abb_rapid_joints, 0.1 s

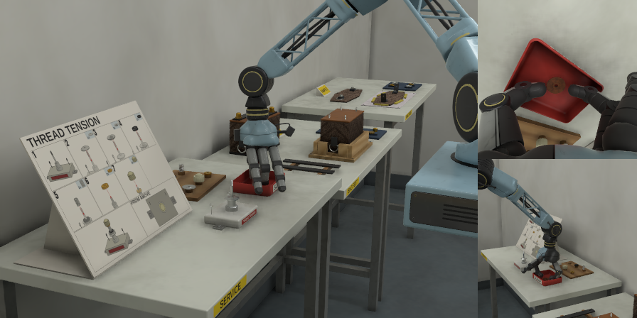R joints 53 56 44 99 -45 51 -117, 676 -239 13, -8 7 -99, -62 78 11, 38, tips 0 -32 158, 30 124 157, 0 29 160, -30 124 158. Torso joints 533. Camera -93 1389 578, 44 -86 -27, -89 -46 0
MoveAbsJ [53.0,55.8,44.4,99.0,-44.6,51.3,-117.1], vmax, fine, tool0;
g_MoveTo 37.7;
Set_thumb [0.0,-31.6,157.8];
Set_index [30.3,123.8,157.4];
Set_middle [0.0,29.4,160.0];
Set_ring [-30.3,123.9,157.8];
Set_torso [533.4];

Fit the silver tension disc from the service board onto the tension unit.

MoveAbsJ [54.0,55.2,46.2,99.1,-44.6,52.8,-117.0], vmax, fine, tool0;
g_MoveTo 37.9;
Set_thumb [0.0,-31.5,157.9];
Set_index [30.3,124.0,157.2];
Set_middle [0.0,29.1,159.9];
Set_ring [-30.3,124.7,157.5];
